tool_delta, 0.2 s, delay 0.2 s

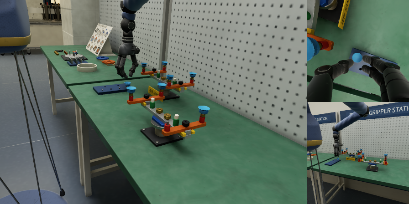R -124 350 1247, 1 100 0, -70 1 -72, 23, tips 0 -23 176, 15 22 178, -15 22 178. Base. Camera 446, 2 38 92, 100 -6 0

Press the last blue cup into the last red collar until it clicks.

R501500504500500500501t500500500i500500500m500500500 B500500500
